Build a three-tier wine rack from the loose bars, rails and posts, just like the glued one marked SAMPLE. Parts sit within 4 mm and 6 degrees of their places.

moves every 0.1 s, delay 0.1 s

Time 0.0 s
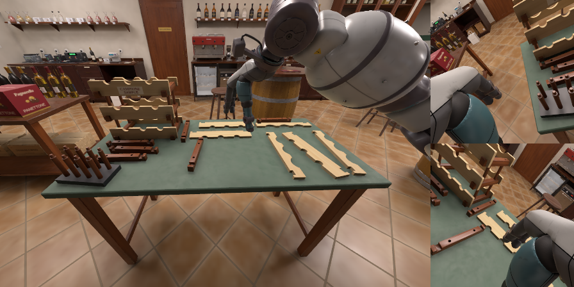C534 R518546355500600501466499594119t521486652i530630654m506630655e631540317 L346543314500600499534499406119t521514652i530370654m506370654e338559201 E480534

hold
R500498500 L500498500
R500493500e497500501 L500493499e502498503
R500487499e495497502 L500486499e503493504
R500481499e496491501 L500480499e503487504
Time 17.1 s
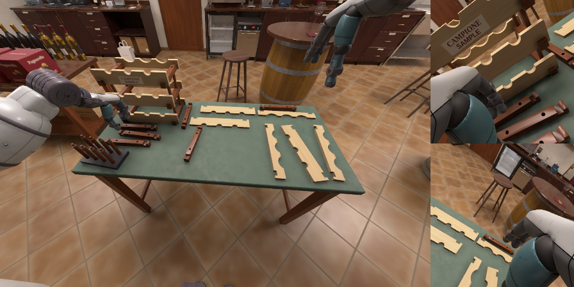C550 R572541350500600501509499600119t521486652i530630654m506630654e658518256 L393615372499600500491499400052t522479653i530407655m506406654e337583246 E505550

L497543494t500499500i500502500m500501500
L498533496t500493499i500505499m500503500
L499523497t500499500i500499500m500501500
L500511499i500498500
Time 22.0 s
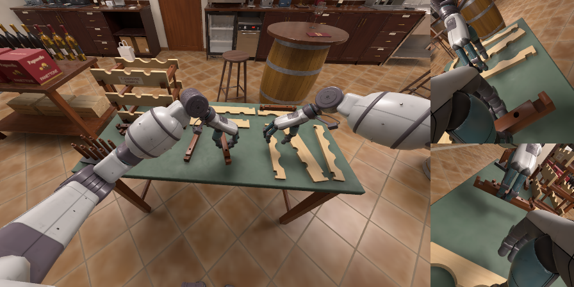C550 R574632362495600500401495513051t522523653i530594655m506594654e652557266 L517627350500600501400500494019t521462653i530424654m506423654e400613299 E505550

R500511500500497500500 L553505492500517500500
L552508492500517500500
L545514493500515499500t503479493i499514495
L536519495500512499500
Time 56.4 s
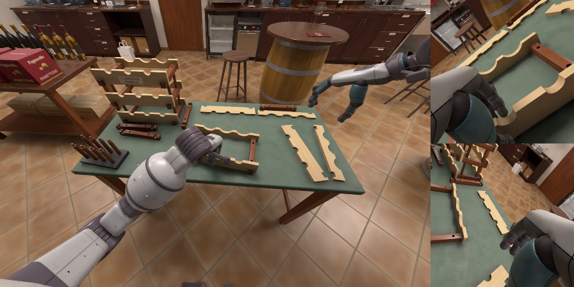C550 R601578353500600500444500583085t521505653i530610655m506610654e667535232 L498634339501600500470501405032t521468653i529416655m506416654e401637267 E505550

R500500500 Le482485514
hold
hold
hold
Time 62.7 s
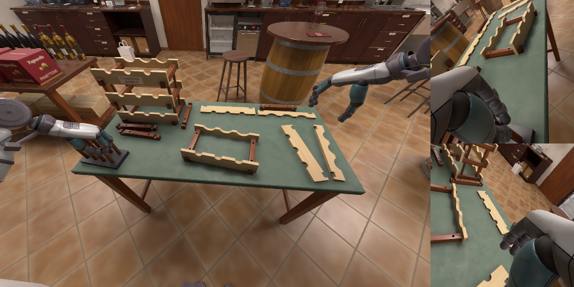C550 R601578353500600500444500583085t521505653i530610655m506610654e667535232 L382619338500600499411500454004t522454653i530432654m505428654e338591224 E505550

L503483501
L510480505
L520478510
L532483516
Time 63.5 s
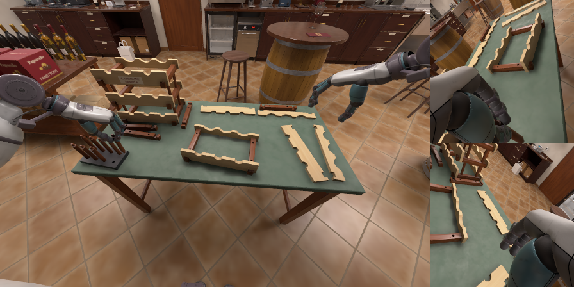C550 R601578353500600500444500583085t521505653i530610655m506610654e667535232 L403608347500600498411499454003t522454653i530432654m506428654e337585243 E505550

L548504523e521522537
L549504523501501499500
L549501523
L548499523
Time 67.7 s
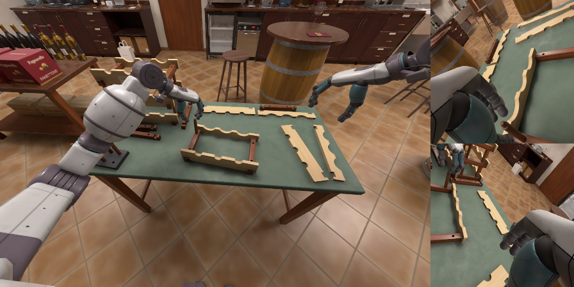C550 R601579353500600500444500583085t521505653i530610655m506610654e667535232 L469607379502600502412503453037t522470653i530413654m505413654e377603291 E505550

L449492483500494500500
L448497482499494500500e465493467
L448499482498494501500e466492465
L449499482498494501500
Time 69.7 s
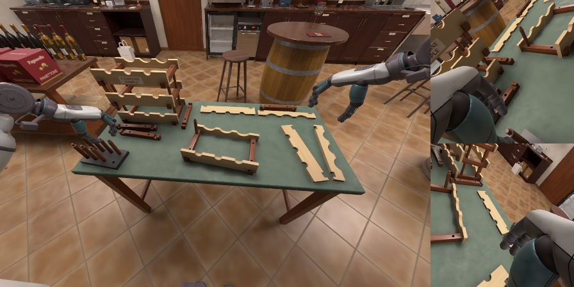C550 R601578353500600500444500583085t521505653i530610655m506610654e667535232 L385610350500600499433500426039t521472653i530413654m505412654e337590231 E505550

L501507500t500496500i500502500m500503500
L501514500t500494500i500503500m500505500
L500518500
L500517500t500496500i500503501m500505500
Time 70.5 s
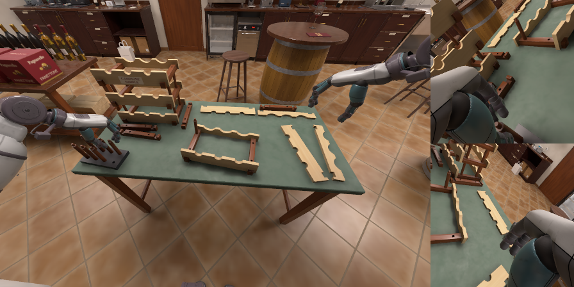C550 R601578353500600500444500583085t521505653i530610655m506610654e667535232 L385620350500600499433500426023t522463653i530419655m506422654e339594229 E505550

Li500505500m500505500
Lt499496500i500506500m500505500
Lt499496500i500506500m500505500
Lt500496500i500506500m500505500
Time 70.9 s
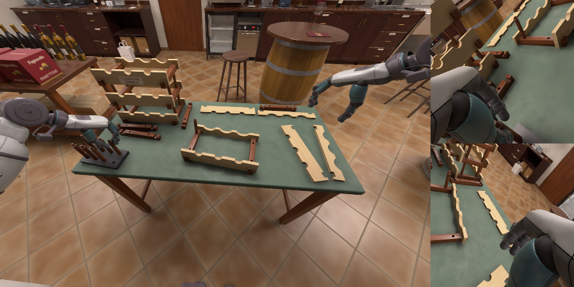C550 R601578353500600500444500583085t521505653i530610655m506610654e667535232 L385621350500600499433500426012t521459653i530426655m506428655e339594228 E505550

Lt500496500i500506500m500505500
Lt500501500i500506500m500500499
Lt500497499i500503499m500502499
Lt501490497i500504497m501503498
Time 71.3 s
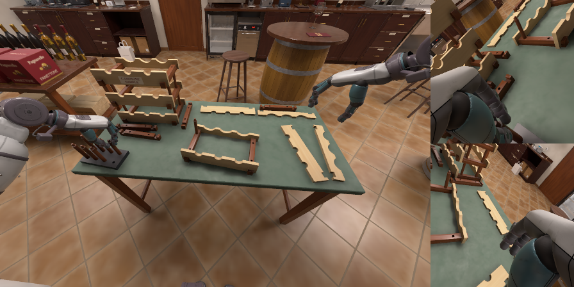C550 R601578353500600500444500583085t521505653i530610655m506610654e667535232 L385620350500600499433500426007t521459654i530432656m505430655e339594228 E505550

L500499500t501487496i500504497
L500495500t501489497m501504499
L500489500i499505498m500505498
L500484500
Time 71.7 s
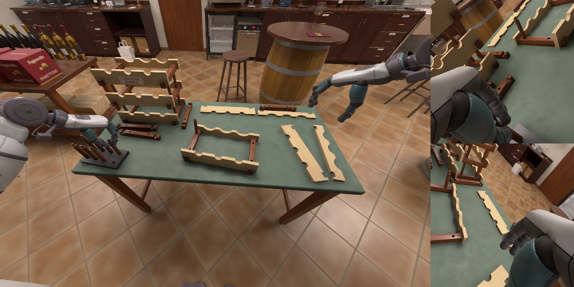C550 R601578353500600500444500583085t521505653i530610655m506610654e667535232 L385618350500600499433500426005t522456653i530432654m506430655e339593229 E505550

L503480500
L513476500500501500500
L524474501500502500500
L538478503500503500500
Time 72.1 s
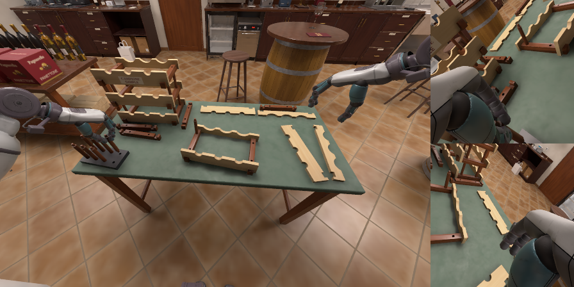C550 R601578353500600500444500583085t521505653i530610655m506610654e667535232 L389610350500600499432500427004t522456653i530432654m505430655e337588233 E505550

L549486504500503500500e502497524
L554493504501503499500t501490497
L555497504501504499500i500505499
L555499503500504499500t501489497i500506498
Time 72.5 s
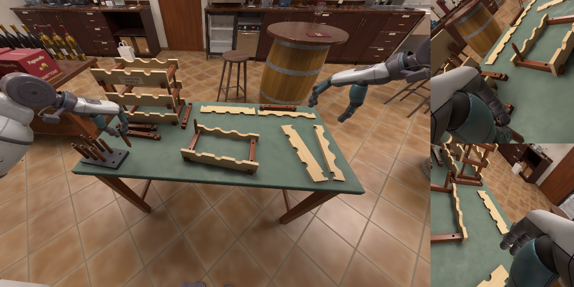C550 R601579353500600500444500583085t521505653i530610655m506610654e667535232 L409605352500600500429500430004t522456653i530432654m505430655e339588244 E505550

L556499503500504499500t501488497i500507498m501506498e519518533
L556498503501504499500t501487496i499508497m501506497e524522534
L556497504501504499500t500489497i499506498e525521535
L555497504501504499500t500491497i499504498m500505497e528520537
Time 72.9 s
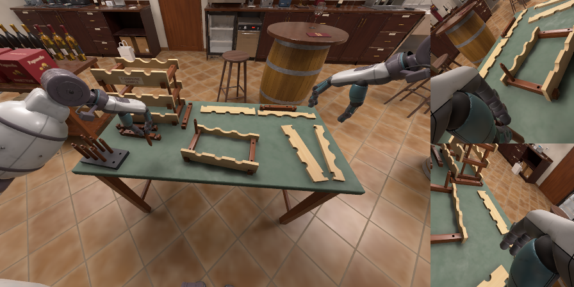C550 R601579353500600500444500583085t521505653i530610655m506610654e667535232 L436604353500600500424500435004t522455653i530432654m506430655e349596259 E505550

L555497503500504499500m500505498
L555499503500504499500
L553503503501504499500
L546512503501503499500
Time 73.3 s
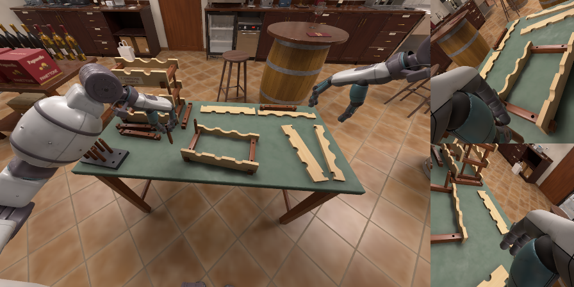C550 R601578353500600500444500583085t521505653i530610655m506610654e667534232 L459603354500600500421500439004t522455653i530432654m505430655e362603275 E505550

L535520502501502500500i500506498
L520524501t500490497i500507498m501506497
L508521500500501499500t500488496m501507497
L501512499t500487496i500507498
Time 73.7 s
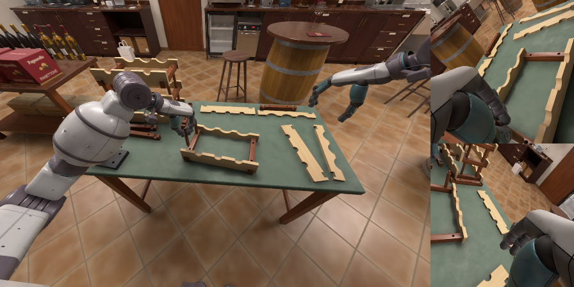C550 R601578353500600500444500583085t521505653i530610655m506610654e667535232 L469611355500600501419500441004t522455653i530432654m505430655e369609277 E505550

L500504499t500492498i500504499m501506498
hold
hold
L499502501502500500500
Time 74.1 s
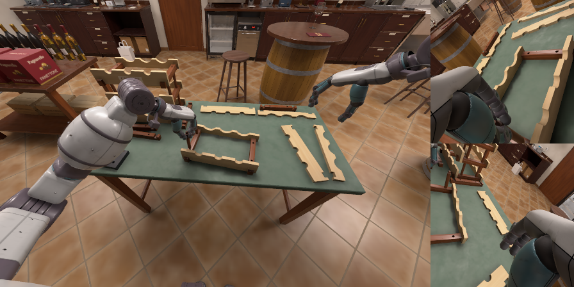C550 R601578353500600500444500583085t521505653i530610655m506610654e667535232 L470613354501600501419501441004t522455653i530433654m506430655e369609276 E505550

L499504502
L499506501
L500508501501500500500
L500510500
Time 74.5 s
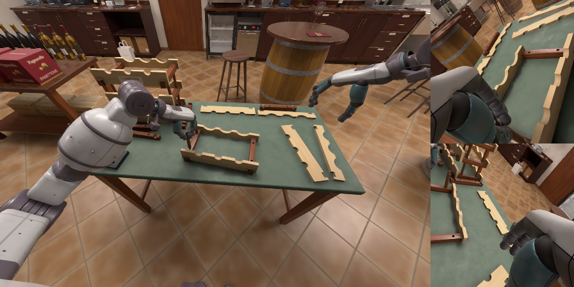C550 R601578353500600500444500583085t521505653i530610655m506610654e667535232 L469616355501600503419502441004t522455653i530433654m506430655e368610274 E505550

L500511500
L500507500
hold
Lt500490497m500506497
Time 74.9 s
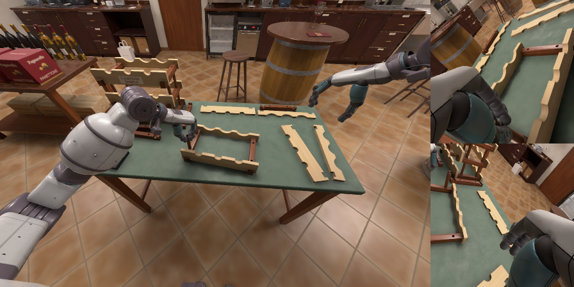C550 R601578353500600500444500583085t521505653i530610655m506610654e667535232 L469618355501600503419503441004t522456653i530433654m506430655e368611273 E505550

Lt500488496i499505498m500507496
Lt500491497i499504498m500505497
Lt500497499i500501499m501502499
L500500500t500501500i501500500m501500500
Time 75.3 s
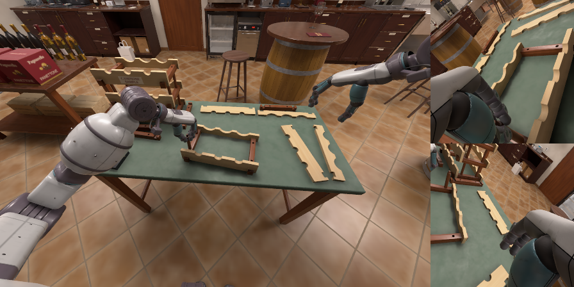C550 R601578353500600500444500583085t521505653i530610655m506610654e667535232 L469618355501600503419503441003t522455653i530433654m505430655e368611273 E505550

Lt500501500i500499500m501499500
Lt500501500m500499500
Lt500501500i500498500m500499500
L500498500t500503500i500496500m500497500
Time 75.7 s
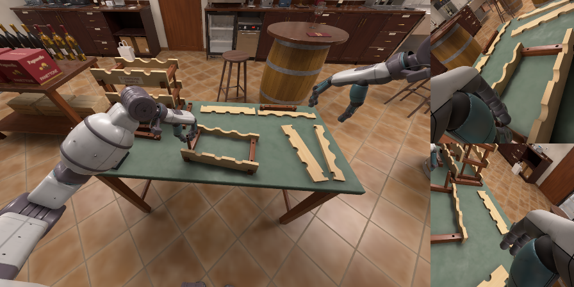C550 R601578353500600500444500583085t521505653i530610655m506610654e667535232 L469618355501600503419503441007t522457653i530431654m506428655e368611273 E505550

L500491500t500507500i500490500m500492500
L498482500t500510500i500488500m500489499
L489474500t500511500i500488501m500489500
L477471499t500510500i499490501m500491500
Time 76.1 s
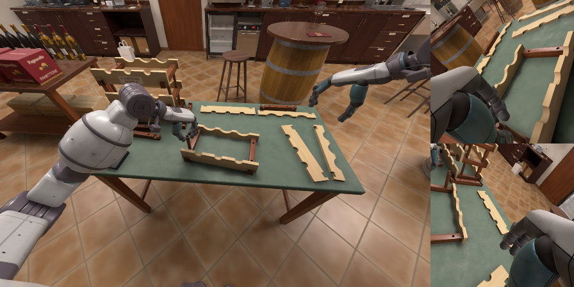C550 R601578353500600500444500583085t521505653i530610655m506610654e667535232 L469613355501600503419503441025t522465653i531420654m506419654e367608275 E505550

L463477499499500500500t500505500e479484489
L452485499
L447494498499499500500
L445498498499499500500
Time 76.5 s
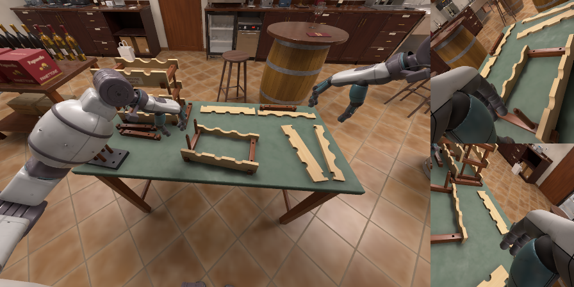C550 R601579353500600500444500583085t521505653i530610655m506610654e667535232 L449605355501600503419502441040t522472653i530413655m506412655e356601267 E505550

L445499498
L446499499
L446499498499499501500e477480471
L445497498e480481473
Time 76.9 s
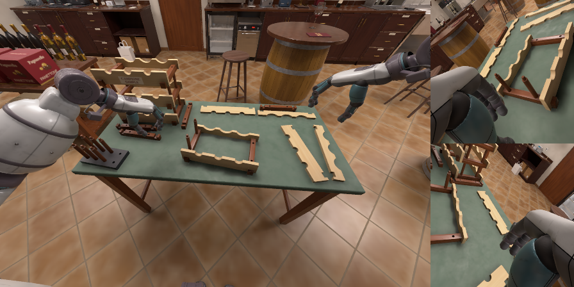C550 R601578353500600501444500583085t521505653i530610655m506610654e667535232 L429604354501600502420502441040t522472653i530413655m506412655e344592253 E505550

L445496498
L446495499498500501500
L446494498
L446494498499499501500
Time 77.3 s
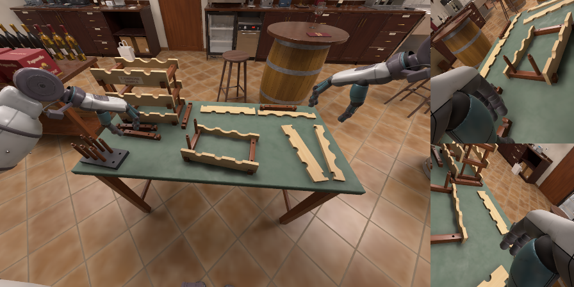C550 R601578353500600501444500583085t521505653i530610655m506610654e667535232 L402602353501600501420501440040t522472653i530413655m506412655e337583243 E505550

L446497498
L447501498499499501500
L454509499
L463517499
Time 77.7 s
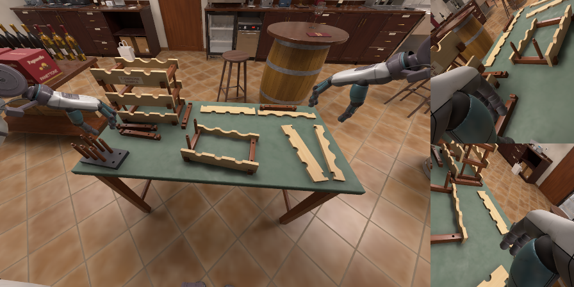C550 R601578353500600501444500583085t521505653i530610655m506610654e667535232 L380602353501600500421501439040t522472653i530413655m506412655e334581236 E505550

L478522499499500501500
L491521500
L498512501
L500504500
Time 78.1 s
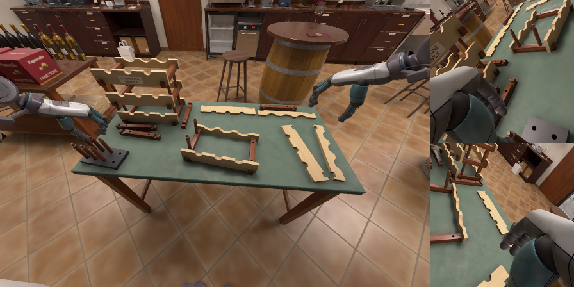C550 R601578353500600500444500583085t521505653i530610655m506610654e667535232 L374610353501600500421500439040t522472653i530413655m506412655e335584234 E505550

hold
hold
L500507500t500498500i500503500m500502500
L500513500t500494500i500507500m500506500
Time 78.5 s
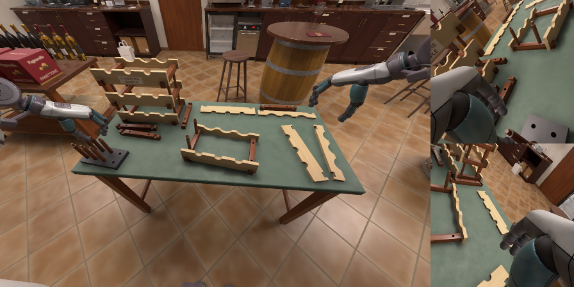C550 R601578353500600500444500583085t521505653i530610655m506610654e667535232 L374611353500600500421500439039t522472653i530413655m506413655e335584233 E505550

L500517500
L500518500t499495500i500507500m500506500
L500517500t499496500i500507500m500506500
L500514500t500496500i500507500m500506500
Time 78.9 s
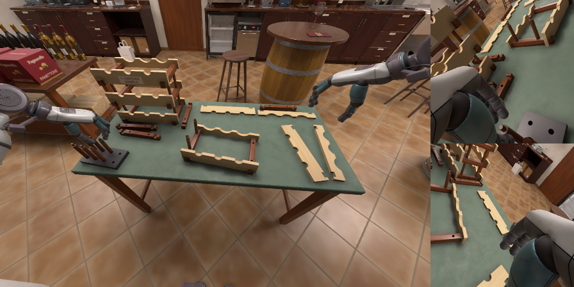C550 R601578353500600500444500583085t521505653i530610655m506610654e667535232 L374618353500600499421500439024t521465653i529422655m506420655e337588232 E505550

L500508500t500496500i500507500m500506500
Lt500496500i500507500m500506500
Lt500496500i500507499m500506499
Lt500495500i500507499m500506499
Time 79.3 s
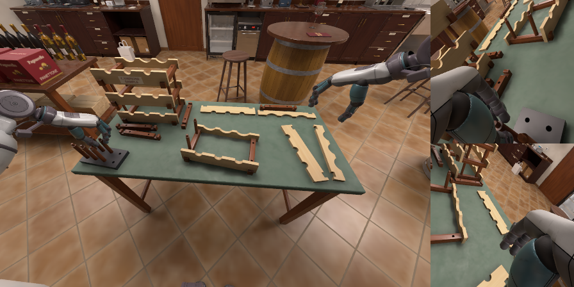C550 R601578353500600500444500583085t521505653i530610655m506610654e667535232 L374620353500600500421500439013t521461653i529430655m506427655e337589232 E505550

Lt500495500m500505500
Lt500499500i500501500m500499500
Lt500494498i500503499m500501499
Lt501489496i500506497m500503498
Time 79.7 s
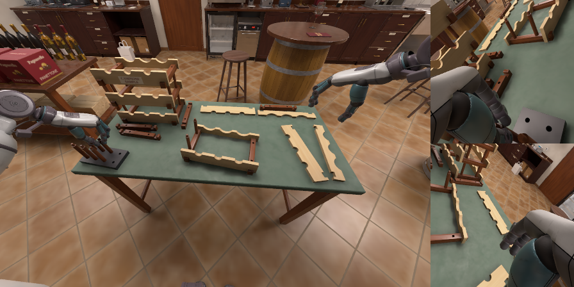C550 R601578353500600500444500583085t521505653i530610655m506610654e667535232 L374620353500600500421500439007t521459654i530434655m506429655e337589232 E505550

Lt501486496i500508497m500505498
Lt501488496
Lm501507497
L500495500t500489497m501508497
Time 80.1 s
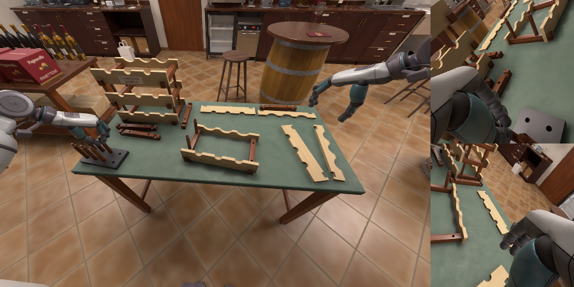C550 R601578353500600500444500583085t521505653i530610655m506610654e667535232 L374620353500600500421500439002t522455652i530438653m505429655e337589232 E505550

L500489499
L501484499
L504482499
L514478497500501500500
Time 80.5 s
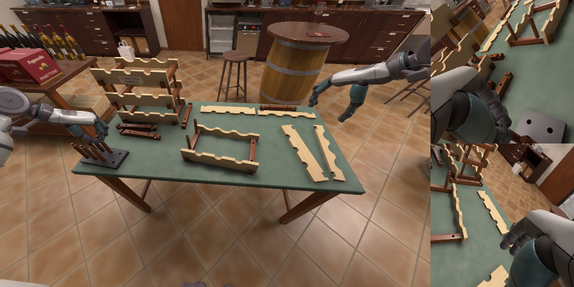C550 R601578353500600500444500583085t521505653i530610655m506610654e667535232 L375615352500600500421500439002t522455653i530438653m506429655e336586232 E505550

L526476494
L538477492500502500500
L546481490500503500500t500488496i499505498m501509496
L551485490500504499500e502500510
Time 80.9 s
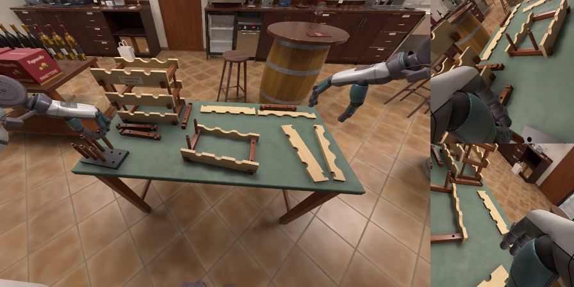C550 R601578353500600500444500583085t521505653i530610655m506610654e667535232 L387606350500600500419500441002t522455653i530438653m506429655e335583235 E505550

L552488491500503499500e503502513
L553490492500503499500
L554492493500504499500
L554492494501504498500
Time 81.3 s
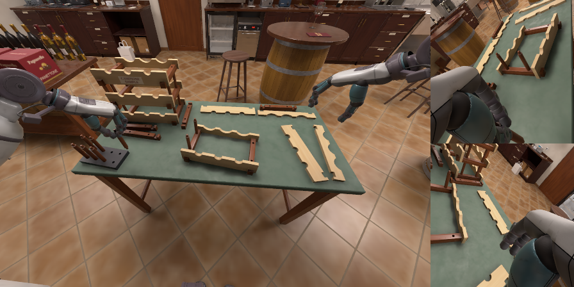C550 R601578353500600500444500583085t521505653i530610655m506610654e667535232 L412600345499600500416499446002t522455653i529438653m506429655e336583242 E505550

L554494495501503498500
L554495496501503498500e517518529
L555495497500504498500e522522535
L555496499500504499500e526522538
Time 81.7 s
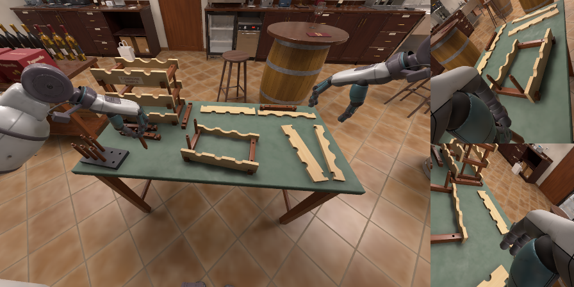C550 R601578353500600500444500583085t521505653i530610655m506610654e667535232 L435598343501600500413501450002t522455653i529438653m506429655e343589255 E505550

L555497501501503499500e529521539
L555497501501503499500e532521539
L555498501500504499500t499489497m501510496
L554498503501504499500
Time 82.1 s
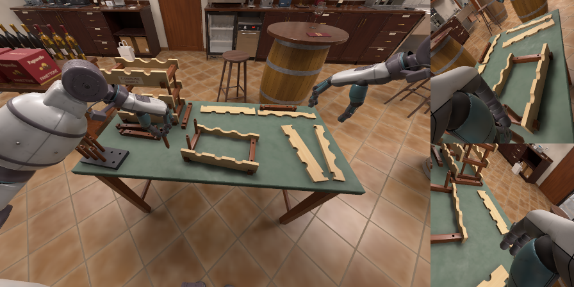C550 R601578353500600500444500583085t521505653i530610655m506610654e667535232 L456597343501600501411501454002t522455653i529438653m506429655e357598272 E505550

L554499505501503499500
L554500506501503499500t499488496i500504499m500510495
L554500507500503499500
L554501508501503499500
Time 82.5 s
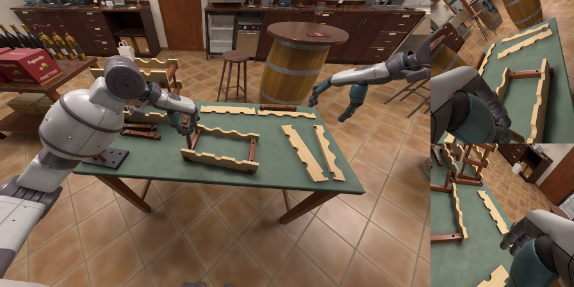C550 R601578353500600500444500583085t521505653i530610655m506610654e667535232 L479597345501600501409502458002t522456653i530438654m506430655e374603288 E505550

L553502509501504499500
L553503510501504499500
L553503512501503499500
L552504513501503500500
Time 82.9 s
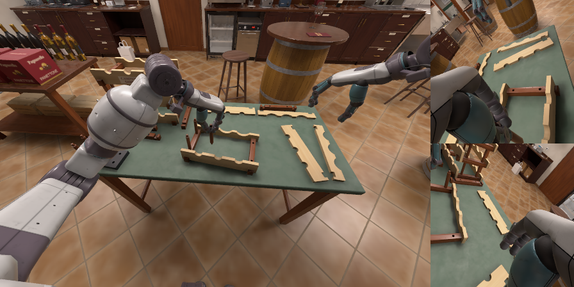C550 R601578353500600500444500583085t521505653i530610655m506610654e667535232 L505598349502600502407503463001t522456653i530438654m505430655e393606301 E505550

L551505514501503500500
L551507515501503499500e545504517
L551508516501504499500e545504515
L550511517501504499500
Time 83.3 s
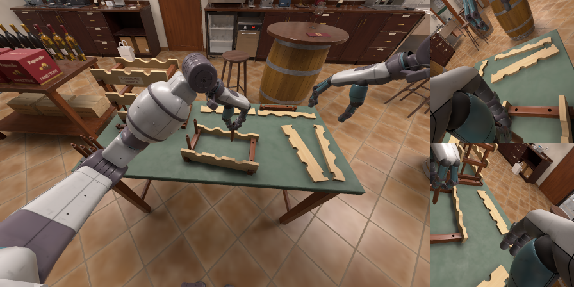C550 R601578353500600500444500583085t521505653i530610655m506610654e667535232 L524600355502600502405502467001t522456653i530438654m505430655e413607310 E505550

L548514518501503499500
L542519516501502499500
L534522514502502499500
L520522510
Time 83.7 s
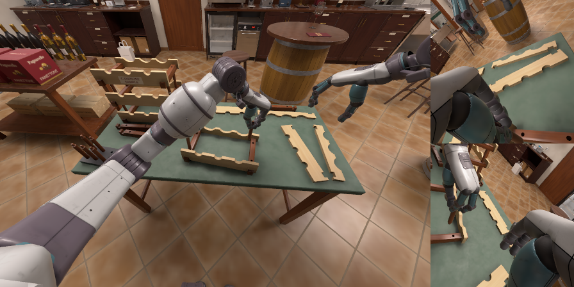C550 R601578353500600500444500583085t521505653i530610655m506610654e667535232 L545608362502600502404503472001t522456653i530438654m505430655e429607313 E505550

L508520505
L501512502
hold
L499501500t498489496i500503498m501511494
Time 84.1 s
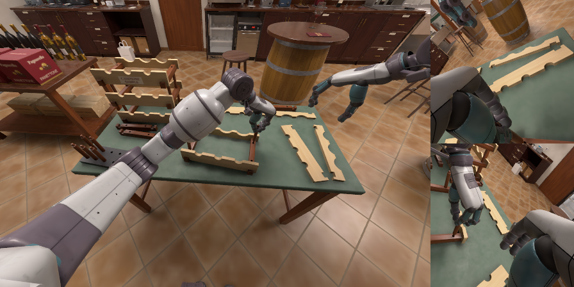C550 R601578353500600500444500583085t521505653i530610655m506610654e667535232 L548613363503600503404504473001t522456653i530438654m505430655e430609312 E505550

hold
hold
hold
L500502499
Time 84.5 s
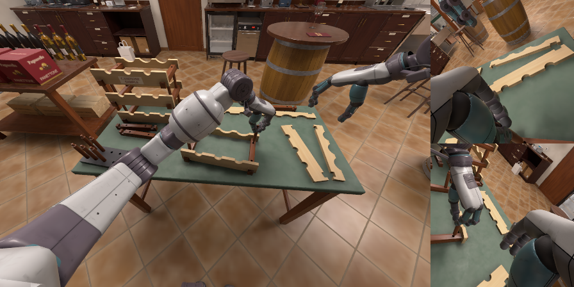C550 R601578353500600500444500583085t521505653i530610655m506610654e667535232 L548613363503600504404504472001t522456653i530438653m505431654e430609312 E505550

L501504499500500501500
L501506499
L501508499i500502500
L500511500
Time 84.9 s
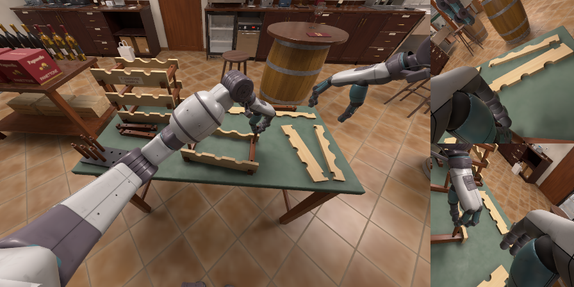C550 R601578353500600500444500583085t521505653i530610655m506610654e667535232 L548615363502600504404503472001t522456653i530438653m505431654e430610311 E505550

L499510500
L499506500t497491498i499501500m502509496
Lt497493498i499500500m501507497
Lt497492498
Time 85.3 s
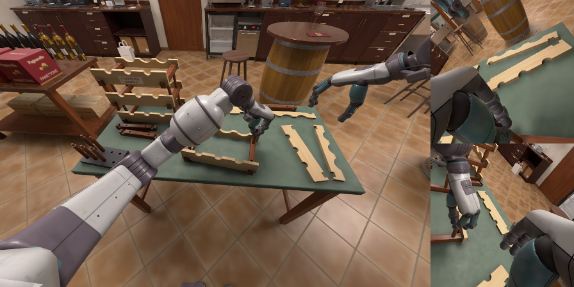C550 R601578353500600500444500583085t521505653i530610655m506610654e667535232 L548618363502600504404503472002t522456653i530438654m506430654e429611310 E505550

Lt497490497i500501499m501509496
Lt498492498m501507497
Lt499498499i500501500m500502499
L500500500t500501500i500500501m499500500
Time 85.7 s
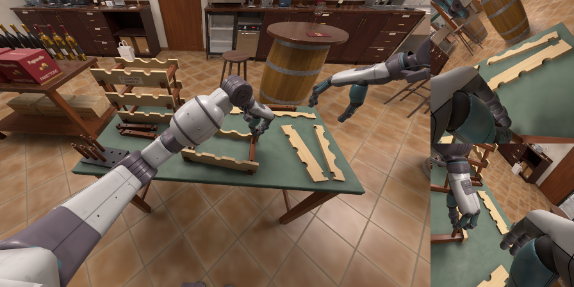C550 R601578353500600500444500583085t521505653i530610655m506610654e667535232 L548618363502600504404503472003t521456653i530438654m505429655e429611310 E505550

Li500499500m500499500
Lt500501500
Lt500501500i500498500
L501499500t500503500i500496500m500498499
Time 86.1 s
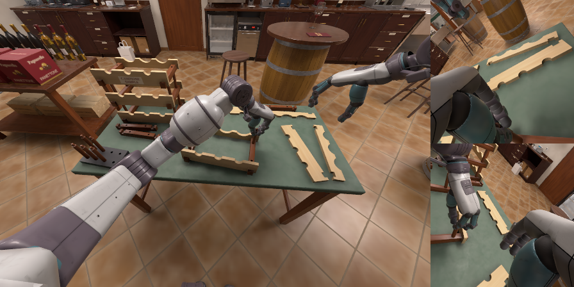C550 R601578353500600500444500583085t521505653i530610655m506610654e667535232 L548618363502600503404503472006t521458653i530436654m505428655e429611310 E505550

L501491500t500507500i500490500m500493499
L498482500t500511500i500484501m501490499
L489474499500499500500t500511500i500482501m501489500
L477472497499498500500t500510500i500485501m500490501
